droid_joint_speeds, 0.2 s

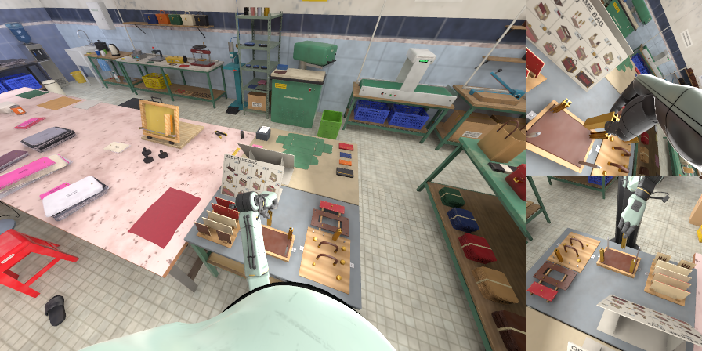R joints -34 9 115 -30 -94 16, 545 187 276, 2 -27 -96, 100 5 1, 7, tips 20 37 148, 22 72 150, 9 54 75, -13 52 67. Torso joints 835. Base. Head 23 46. Camera 105 32 1009, 64 27 -72, 39 -92 0

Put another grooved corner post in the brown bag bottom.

[-0.60, 0.01, 0.16, -0.28, -0.40, 0.34, 1.00, 0.000, 0.000, 0.000, 0.000, 0.000, 0.000, 0.000, 0.000, 0.000, 0.000, 0.000, 0.000, 0.000, 0.000, 0.000, 0.00, 0.00, 0.00]
